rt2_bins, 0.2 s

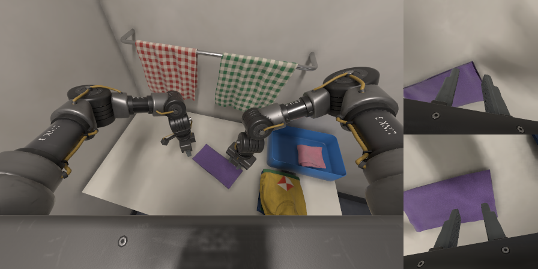R 396 -152 110, 5 7 -100, -68 -73 -8, 34. L 469 66 102, -6 -10 -99, 98 19 -8, 37. Base. Head 0 56. Camera 121 0 758, 56 0 -83, 0 -100 0

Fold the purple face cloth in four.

0 132 128 129 128 126 129 169 127 127 128 128 131 153 170 128 128 128 128 128
